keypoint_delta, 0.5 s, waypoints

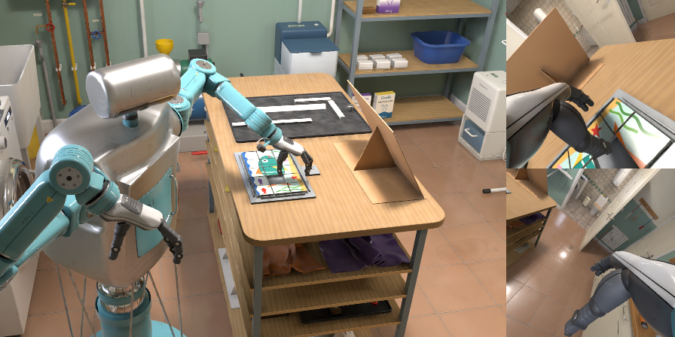R -189 688 825, 0 100 0, 100 0 4, 96, tips 15 -12 123, 21 106 124, 4 106 125. L 157 997 1634, 10 99 1, -99 10 -6, 74, tips 15 -2 124, 24 -91 126, 6 -91 126. Base. Camera 1050, 1 52 86, 100 -2 0

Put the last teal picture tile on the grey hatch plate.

R501500499t500500500i500500500m500500500 L492484428500497547478503428t500500500i500500500m500500500 B500500500
